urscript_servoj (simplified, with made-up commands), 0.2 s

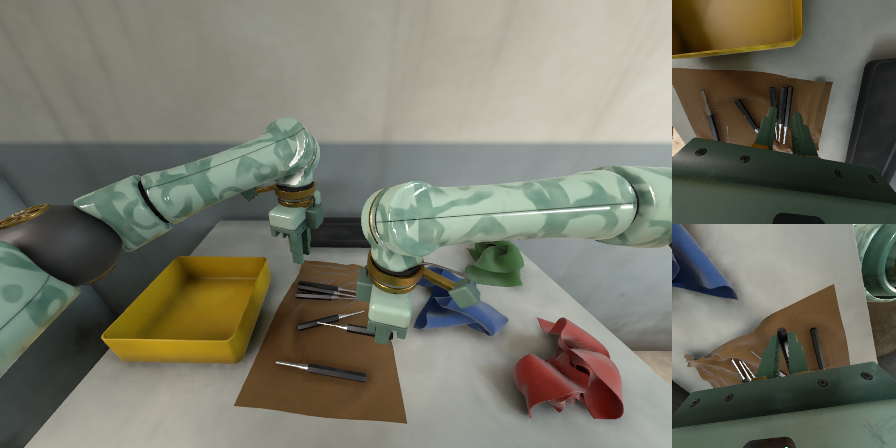R joints 123 27 -99 116 133 -100 41, 444 -75 907, 1 0 -100, -97 25 -1, 12. L joints 110 16 -78 76 137 -130 -3, 588 71 949, 0 0 -100, 94 -34 0, 21. Torso joints 188. Base. Head 0 32. Camera 226 0 1242, 85 0 -52, 0 -100 0
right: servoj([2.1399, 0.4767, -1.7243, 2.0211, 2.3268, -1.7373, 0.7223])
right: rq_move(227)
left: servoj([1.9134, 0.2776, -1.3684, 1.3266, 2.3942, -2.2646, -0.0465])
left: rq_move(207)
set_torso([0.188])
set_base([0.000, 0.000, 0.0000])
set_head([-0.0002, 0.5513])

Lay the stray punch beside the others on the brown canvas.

right: servoj([2.1075, 0.4458, -1.7036, 1.9701, 2.3180, -1.7614, 0.6166])
right: rq_move(249)
set_head([-0.0023, 0.5509])
